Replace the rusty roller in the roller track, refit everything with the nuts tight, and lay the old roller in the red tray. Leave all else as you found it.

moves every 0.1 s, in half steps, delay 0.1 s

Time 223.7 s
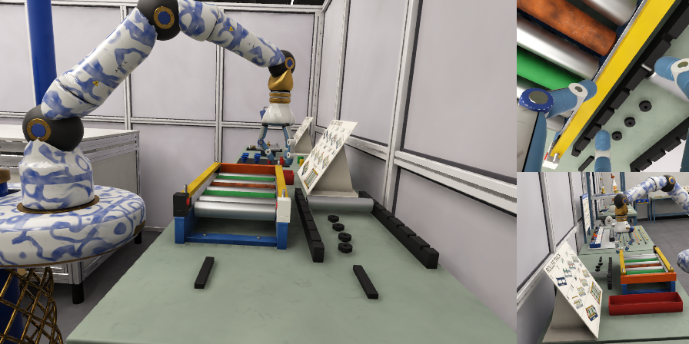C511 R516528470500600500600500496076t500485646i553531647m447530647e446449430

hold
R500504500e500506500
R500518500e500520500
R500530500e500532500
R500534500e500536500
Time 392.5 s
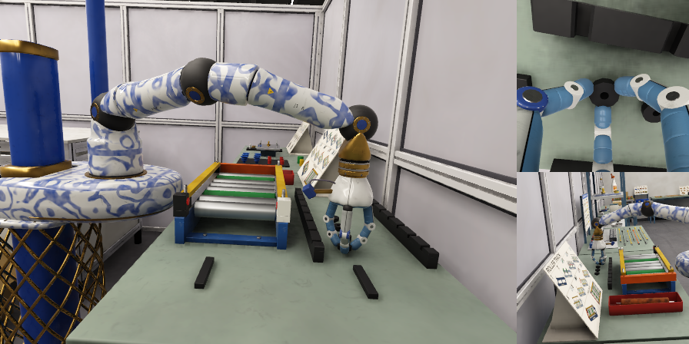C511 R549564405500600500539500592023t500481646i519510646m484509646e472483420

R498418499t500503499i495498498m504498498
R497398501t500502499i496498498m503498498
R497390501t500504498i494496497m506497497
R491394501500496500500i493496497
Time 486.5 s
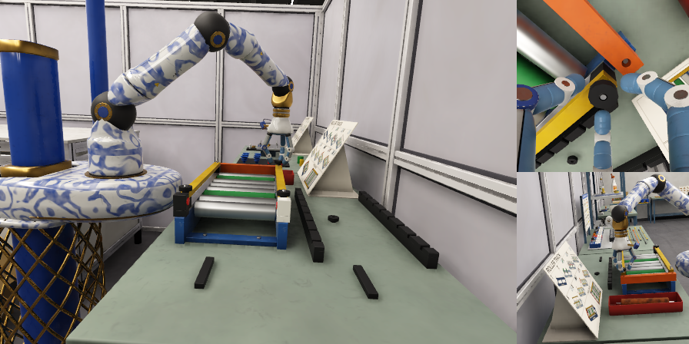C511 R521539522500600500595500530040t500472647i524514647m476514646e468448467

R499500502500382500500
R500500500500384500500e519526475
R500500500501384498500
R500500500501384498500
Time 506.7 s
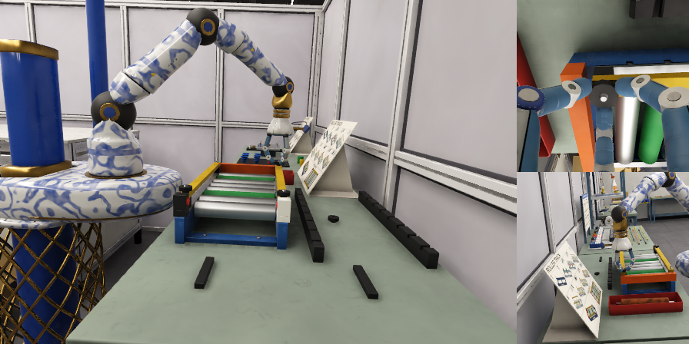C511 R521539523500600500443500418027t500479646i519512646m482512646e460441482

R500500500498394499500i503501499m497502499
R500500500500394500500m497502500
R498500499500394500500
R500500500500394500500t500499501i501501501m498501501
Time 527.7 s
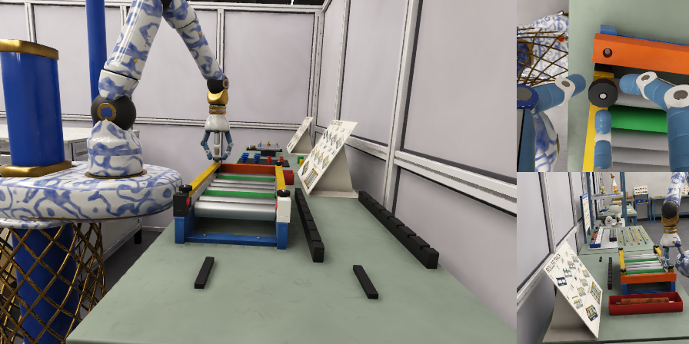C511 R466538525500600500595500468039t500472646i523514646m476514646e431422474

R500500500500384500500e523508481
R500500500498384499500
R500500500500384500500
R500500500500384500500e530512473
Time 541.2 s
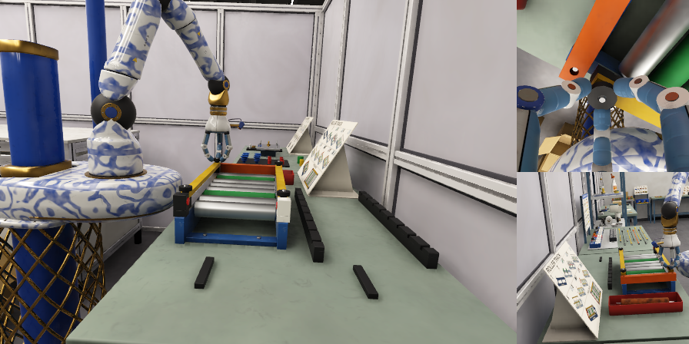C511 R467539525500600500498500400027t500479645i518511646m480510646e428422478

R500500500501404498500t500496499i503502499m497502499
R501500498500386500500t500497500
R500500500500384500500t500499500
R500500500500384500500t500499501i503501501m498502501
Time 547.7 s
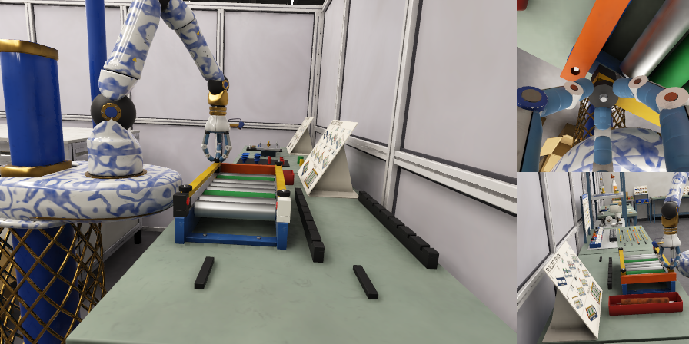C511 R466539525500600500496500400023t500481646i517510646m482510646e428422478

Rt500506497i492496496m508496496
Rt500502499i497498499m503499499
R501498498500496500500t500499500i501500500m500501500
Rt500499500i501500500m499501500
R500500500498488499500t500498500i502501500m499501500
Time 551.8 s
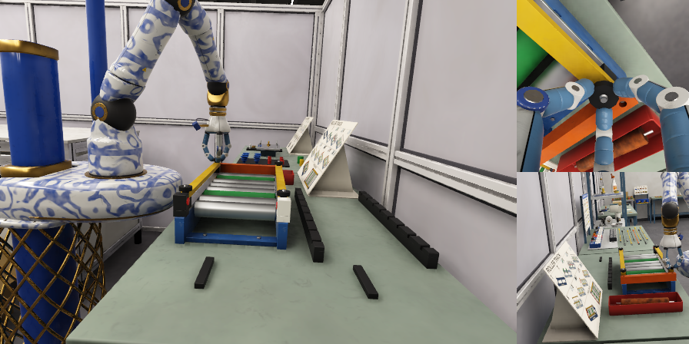C511 R466540525500600499486501599023t500482646i517510646m483511646e446429463

R500498500502608501500m519486488
R500498500499608502500
R500498500499610502500
R500498500500610500500
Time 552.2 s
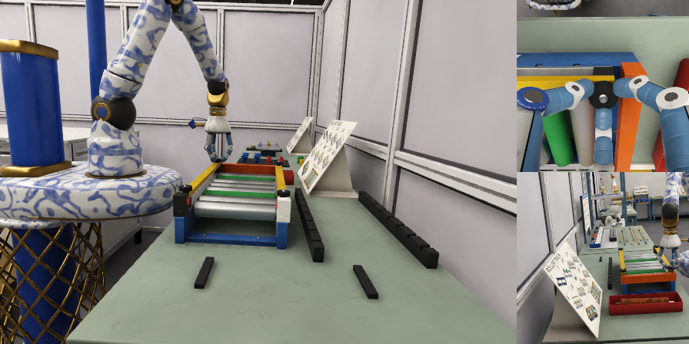C511 R466540525499600500564501577023t500482646i517510646m483511646e439425469

R500498500500610500500t500516492i480489489m518486489
R500498500500608500500e484494513
R500498500500608500500
R500498500500610500500i482489489m517486489
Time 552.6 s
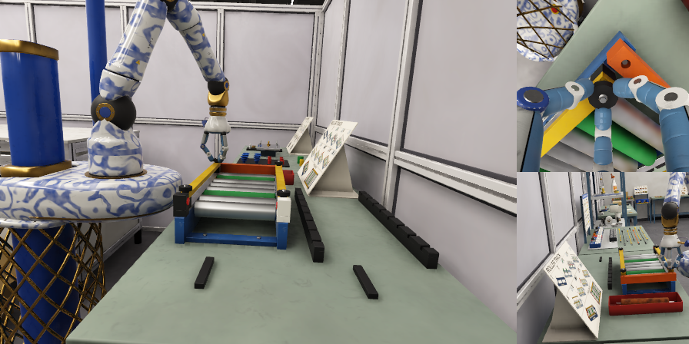C511 R466540525500600500600500505023t500482646i517510646m483510646e434423473

R500498500500610500500
R501498498500608500500
R500498500500610500500
R500498500500608500500
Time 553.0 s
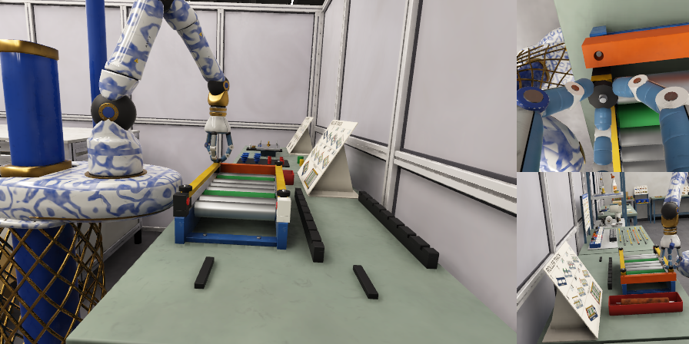C511 R466540525499600500570500428023t500481646i517509646m483510646e431422477

R500498500500610500500
R500498500500602500500i480491489m517485489
R500496500500562500500
R503496499i477494489m515485490
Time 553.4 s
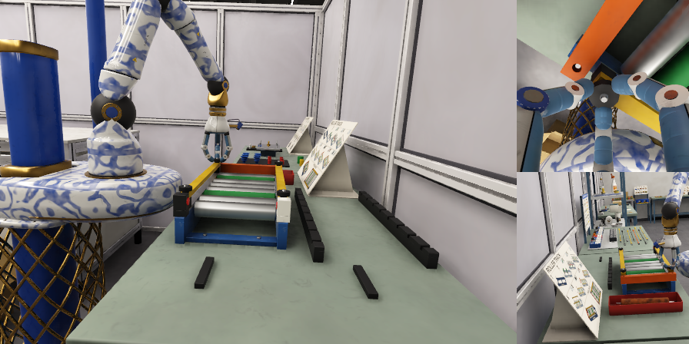C511 R466540525499600500501500400022t500482646i520507646m484510645e428422479

R503498499498504499500
Rt500515492i477495489m513486491
hold
Rt500511495i482496493m510491494
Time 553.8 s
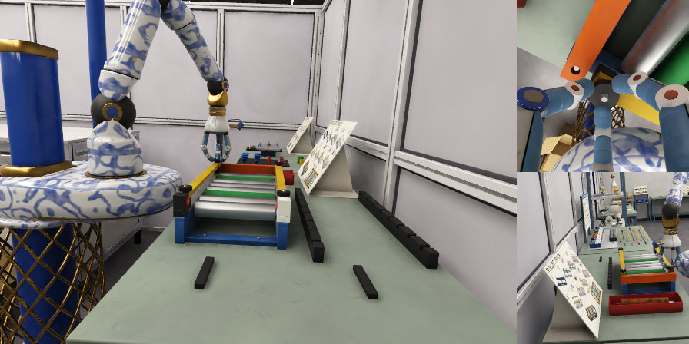C511 R466540525500600500496500400022t500482646i520507646m484509645e428422479

Rt500504498i494499498m503496498
Rt500499500i501500500m500501500
R503498499500498500500t500499500m499501500
Rt500498500i501501500m499501500
Rt500498500i502502500m499501500
R501496498500498500500t500494500i505504500m496502500
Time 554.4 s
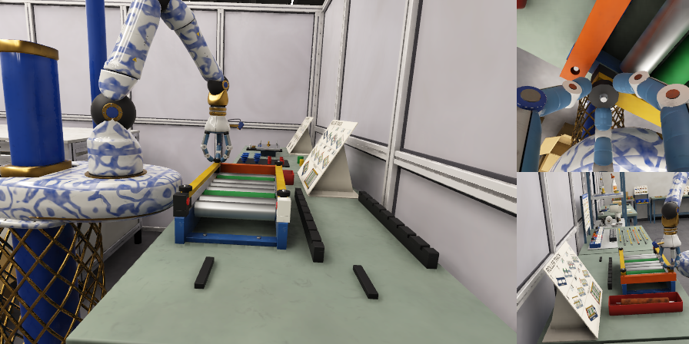C511 R466539525500600500497500400028t500479646i521508646m482511646e428422479

R501478498t500487500i509507500m489506500
R500456500500498500500t500484500i512510500m484508500
R497440503500490500500t500482500i515512500m482510500
R493432508500476500500t500482500i516512500m483510500
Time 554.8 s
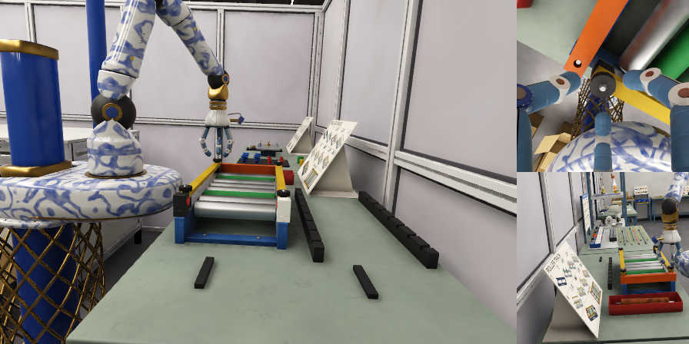C511 R466533525500600500499500400053t500465647i531516646m470517646e424421478

R490436515500454500500t500482500i516511500m483510500
R487444523500434500500t500484500i515509500m485509500
R484448524499426502500i509506500
R481452525499426502500i505503500m495503500
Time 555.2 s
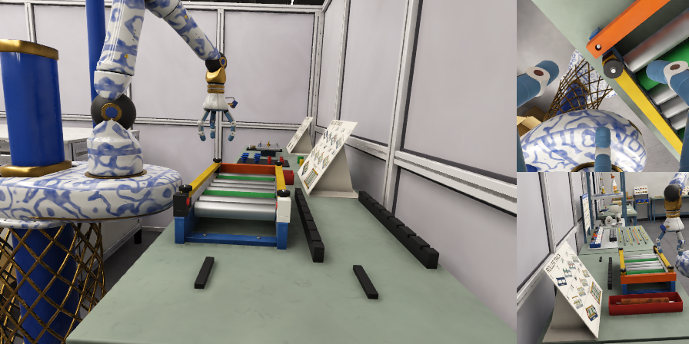C511 R464519529500600500538500407096t500444647i549528647m451528646e416419475

R484454524500430500500t500498500
R487458523500434500500
R489466517500446500500
R490474513500462500500
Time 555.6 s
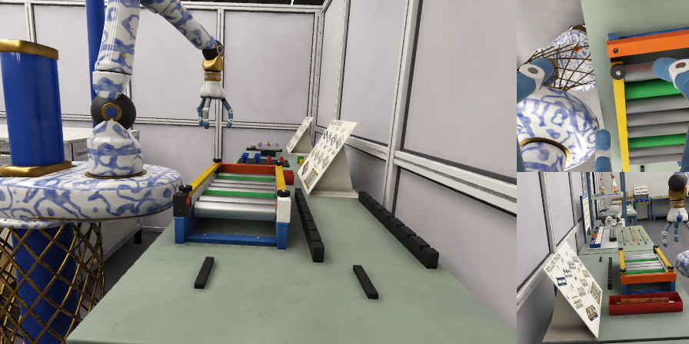C511 R460509534500600500579500439103t500441647i551530647m448530646e413418475

R494486509500480500500
hold
hold
hold
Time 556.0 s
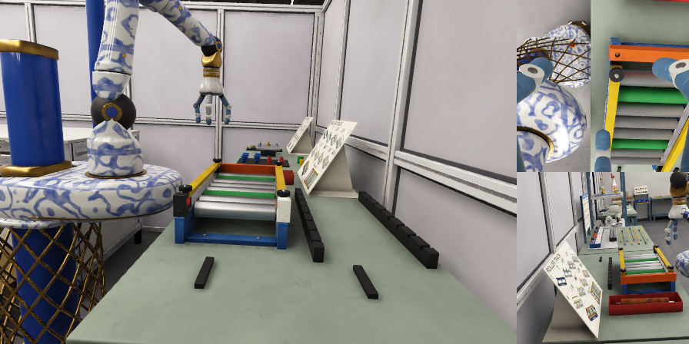C511 R459507536500600500586500450103t500441647i551530647m448530646e412418474

hold
hold
hold
hold
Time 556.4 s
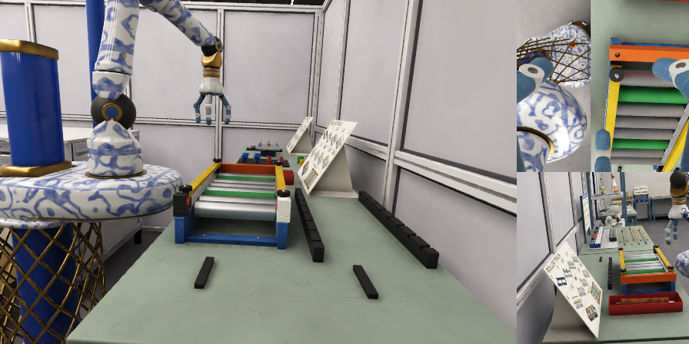C511 R459507535500600500586500449103t500441647i551530647m448530646e412418474

hold
hold
hold
hold
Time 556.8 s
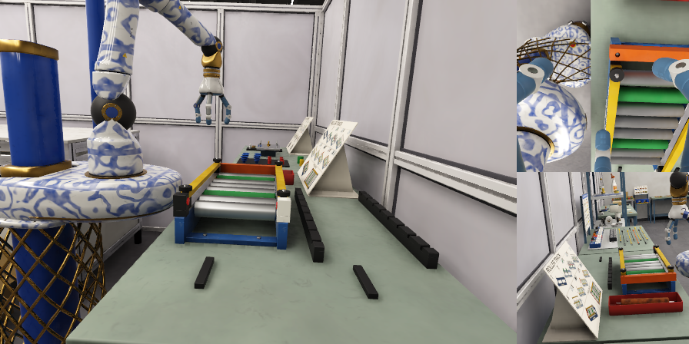C511 R459507535500600500586500449103t500441647i551530647m448530646e412418474

done
